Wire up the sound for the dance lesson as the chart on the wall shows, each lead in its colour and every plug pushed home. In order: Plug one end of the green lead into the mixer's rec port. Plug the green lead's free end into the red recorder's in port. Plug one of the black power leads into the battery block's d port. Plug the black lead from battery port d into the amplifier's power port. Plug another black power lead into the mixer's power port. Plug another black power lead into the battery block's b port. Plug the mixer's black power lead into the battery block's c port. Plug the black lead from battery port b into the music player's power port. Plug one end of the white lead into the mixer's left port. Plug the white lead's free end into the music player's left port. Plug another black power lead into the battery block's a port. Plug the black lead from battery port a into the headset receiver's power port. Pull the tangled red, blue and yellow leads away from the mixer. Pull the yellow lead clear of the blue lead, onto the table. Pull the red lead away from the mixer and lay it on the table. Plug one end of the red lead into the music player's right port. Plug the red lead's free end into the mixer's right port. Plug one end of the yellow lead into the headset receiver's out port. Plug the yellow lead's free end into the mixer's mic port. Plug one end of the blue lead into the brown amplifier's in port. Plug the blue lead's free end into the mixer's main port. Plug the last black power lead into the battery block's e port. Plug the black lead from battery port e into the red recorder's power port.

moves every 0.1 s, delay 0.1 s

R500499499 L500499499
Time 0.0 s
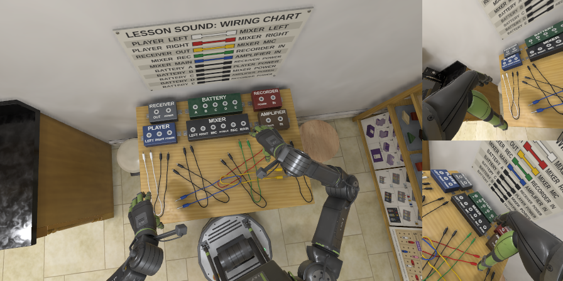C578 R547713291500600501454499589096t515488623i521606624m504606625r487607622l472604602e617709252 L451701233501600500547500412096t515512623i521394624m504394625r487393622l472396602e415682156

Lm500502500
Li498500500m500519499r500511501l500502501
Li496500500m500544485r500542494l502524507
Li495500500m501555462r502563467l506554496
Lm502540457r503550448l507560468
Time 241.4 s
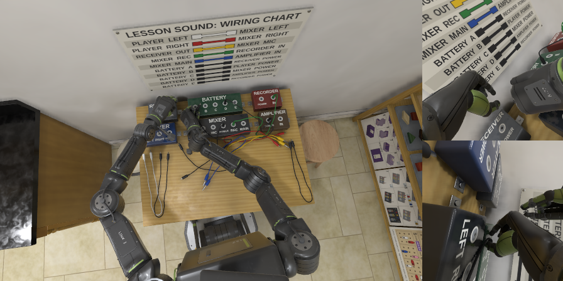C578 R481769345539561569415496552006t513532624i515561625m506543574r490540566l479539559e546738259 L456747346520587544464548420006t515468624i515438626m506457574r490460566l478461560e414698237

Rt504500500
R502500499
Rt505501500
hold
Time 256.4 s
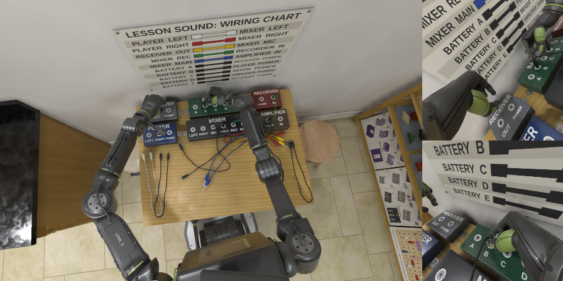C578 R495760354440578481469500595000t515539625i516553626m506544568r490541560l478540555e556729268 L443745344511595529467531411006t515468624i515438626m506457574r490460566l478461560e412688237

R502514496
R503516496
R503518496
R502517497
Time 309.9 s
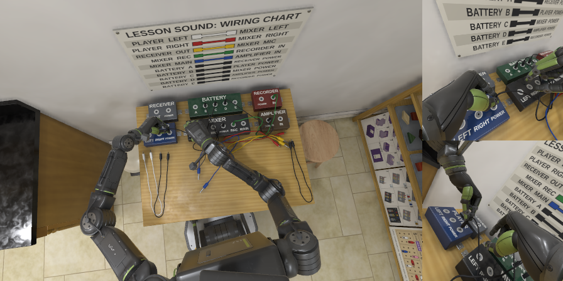C578 R475749315472588538448453571006t515532624i515562625m507544574r490540566l478539559e563750246 L447755319562579498496500400000t515461625i516445626m506456566r490458558l478459553e403708222

hold
hold
R501499499500500500500
hold
hold
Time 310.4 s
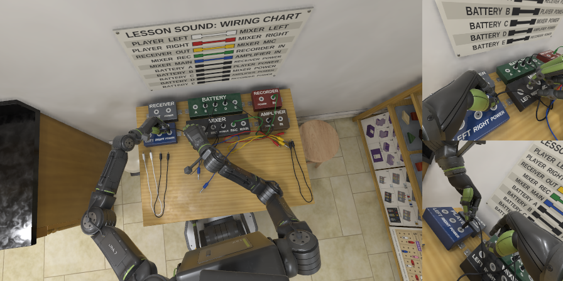C578 R475749313474588540453452574006t515532624i515562625m507544574r490540566l478539559e562750245 L447756319561579497496500400000t515461625i516445626m506456566r490458558l478459553e403709222

hold
hold
hold
R502499500 L503498500
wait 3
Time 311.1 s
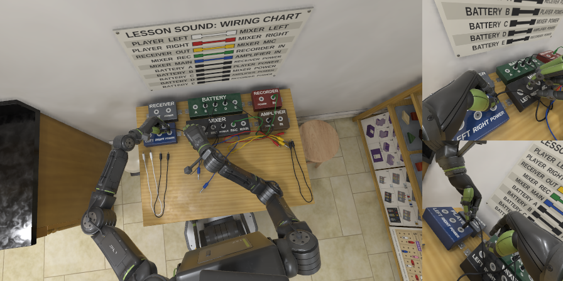C578 R475749313474588540453453574006t515532624i515562625m507544574r490540566l478539559e562750245 L447755320562579497496500400000t515461625i516445626m506456566r490458558l478459553e403709222

L502499498
L502500498
R502499499 L502501499
L501501499
L501502499
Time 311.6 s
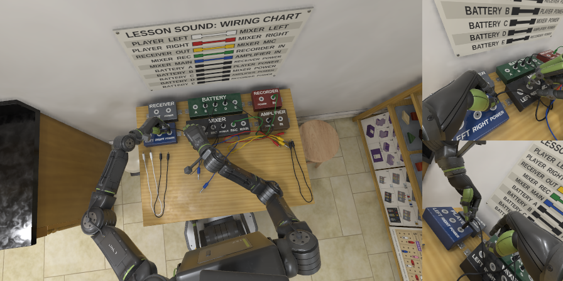C578 R475749313474588540453452574006t515532624i515562625m507544574r490540566l478539559e562750245 L447756319561579498496500400000t515461625i516445626m506456566r490458558l478459553e403709222

L501503499
L499503499
L497502499
L498502499
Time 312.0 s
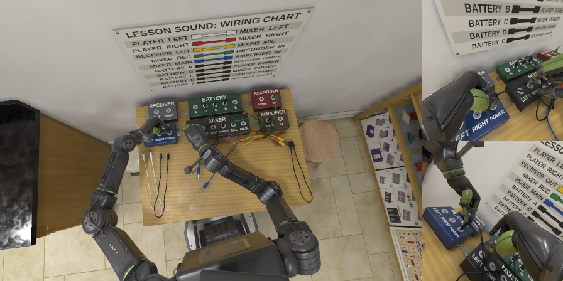C578 R475749313474588540453453574006t515532624i515562625m507544574r490540566l478539559e562750245 L447757319562579498496500400000t515461625i517445626m506456566r490458558l478459553e403710222

Lt500489496i501512496
hold
hold
L501496498m500500501r500501501l501500501
